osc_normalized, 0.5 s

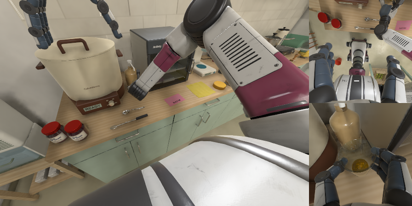R 692 -180 77, 83 -23 -50, -27 -96 -1, 58, tips 0 -41 145, 23 33 147, 0 34 146, -23 31 147. L 460 -6 417, 0 0 -100, 0 -100 0, 126, tips 0 76 145, 23 -74 147, 0 -74 147, -23 -74 147. Camera 140 -35 468, 65 -30 -70, -42 -91 0

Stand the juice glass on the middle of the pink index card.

[-0.518, -0.287, 0.075, 0.001, -0.002, -0.615, 0.32, 0.000, 0.000, 0.000, 0.000, 0.000, 0.000, 0.000, 0.000, 0.000, 0.000, 0.000, 0.000, 0.000, -0.001, 0.000, 0.000, 0.000, 0.000, -1.00, 0.000, 0.000, 0.000, 0.000, 0.000, 0.000, 0.000, 0.000, 0.000, 0.000, 0.000, 0.000]
